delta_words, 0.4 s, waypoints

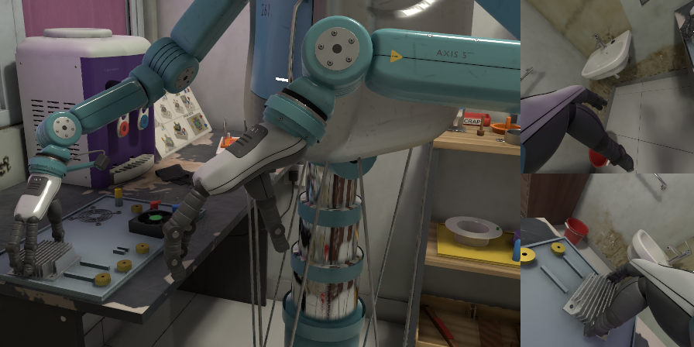R -377 419 821, 0 100 0, -21 0 -98, 87, tips 15 -4 125, 23 100 126, 7 96 125. L -26 241 483, 0 100 0, 90 0 43, 96, tips 15 12 123, 21 -106 124, 4 -106 125. Base. Camera 1163, 1 31 95, 100 -2 0

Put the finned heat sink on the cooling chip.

R up 17 away 2 tipaway 0 close 17t501527501i499489502m500486499 L right 0 B500500500
